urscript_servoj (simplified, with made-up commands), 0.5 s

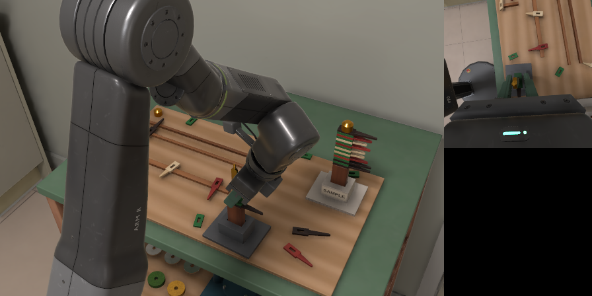R joints 19 32 94 33 61 67, 470 -85 941, 11 46 -88, 97 -25 0, 25. Torso joints 447. Base. Camera -165 -300 1655, 70 26 -66, 31 -95 -4
servoj([0.3258, 0.5541, 1.6481, 0.5737, 1.0614, 1.1769])
rq_move(198)
set_torso([0.447])
set_base([0.000, 0.000, 0.0000])

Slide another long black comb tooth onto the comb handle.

servoj([0.3699, 0.5033, 1.6090, 0.5405, 1.1595, 1.1861])
rq_move(191)
